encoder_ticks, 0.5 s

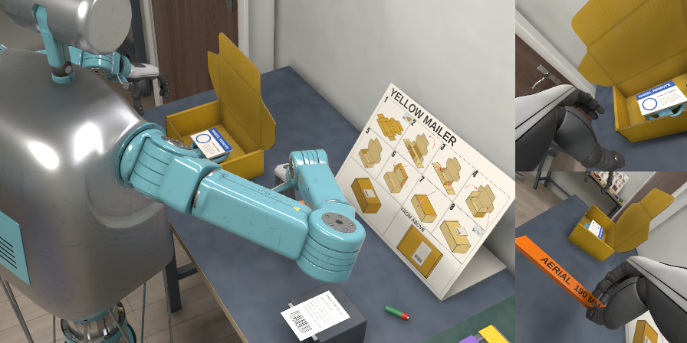R joints 57 80 -73 127 74 -40 -6, 383 -261 118, 2 -1 -100, 61 79 0, 15, tips 15 29 124, 21 58 125, 4 59 125. L joints 37 53 -45 136 25 -84 63, 436 207 154, 10 -7 -99, -99 0 -10, 71, tips 15 -4 124, 22 -90 126, 4 -89 125. Torso joints 330. Base. Camera -536 -921 1214, 58 47 -66, 63 -78 0
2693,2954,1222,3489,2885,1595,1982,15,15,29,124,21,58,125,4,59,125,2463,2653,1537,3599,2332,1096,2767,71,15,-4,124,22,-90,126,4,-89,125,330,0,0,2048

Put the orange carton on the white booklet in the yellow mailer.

2681,2826,1243,3534,2614,1469,2352,0,18,45,120,20,47,121,5,53,123,2463,2653,1537,3598,2332,1098,2767,70,15,-4,124,22,-90,126,4,-89,125,330,0,0,2048
